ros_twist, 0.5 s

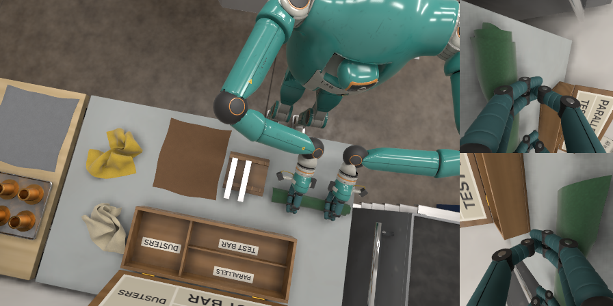R 577 -71 892, 83 0 -56, -56 1 -83, 0, tips 0 1 143, 12 -2 144, -12 -2 144. L 575 63 893, 83 -1 -56, 56 -1 83, 0, tips 0 -2 142, 12 2 144, -12 1 143. Base. Camera 577 -295 1804, -16 -3 -99, -20 98 0

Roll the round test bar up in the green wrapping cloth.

right_twist: {linear: {x: 0.016, y: -0.001, z: 0.000}, angular: {x: 0.00, y: 0.00, z: 0.00}}
right_gripper: {position: 0.000}
right_thumb: {thumb_x: 0.000, thumb_y: 0.000, thumb_z: 0.000}
right_index: {index_x: 0.000, index_y: 0.000, index_z: 0.000}
right_middle: {middle_x: 0.000, middle_y: 0.000, middle_z: 0.000}
left_twist: {linear: {x: 0.018, y: -0.001, z: -0.001}, angular: {x: 0.00, y: 0.00, z: 0.00}}
left_gripper: {position: 0.000}
left_thumb: {thumb_x: 0.000, thumb_y: 0.000, thumb_z: 0.000}
left_index: {index_x: 0.000, index_y: 0.000, index_z: 0.000}
left_middle: {middle_x: 0.000, middle_y: 0.000, middle_z: 0.000}
cmd_vel: {linear: {x: 0.000, y: 0.000}, angular: {z: 0.000}}
